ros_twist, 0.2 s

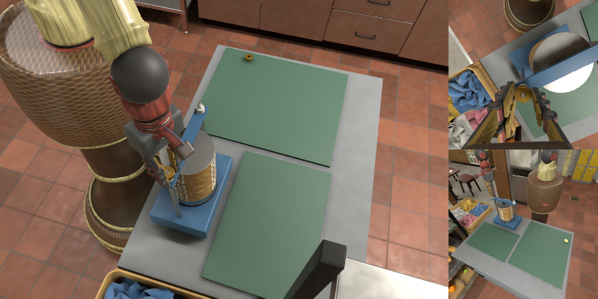R 262 -470 301, 1 0 -100, 77 64 0, 27. Base. Camera 329 -854 959, 7 54 -84, 99 -14 0

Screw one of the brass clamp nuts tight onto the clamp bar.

twist: {linear: {x: 0.000, y: 0.003, z: 0.000}, angular: {x: 0.01, y: 0.04, z: 0.01}}
gripper: {position: 0.038}
cmd_vel: {linear: {x: 0.000, y: 0.000}, angular: {z: 0.00}}
